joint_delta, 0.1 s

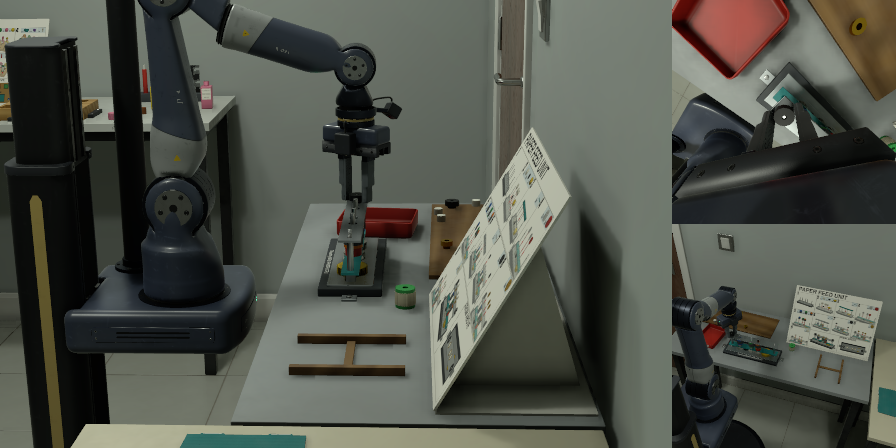R joints -1 5 103 0 72 122, 371 6 103, 0 -1 -100, 86 -50 0, 31. Torso joints 340. Base. Camera 464 -1880 570, -7 96 -27, 100 6 -2

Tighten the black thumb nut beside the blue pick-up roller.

R499500500500500506509 B500500500
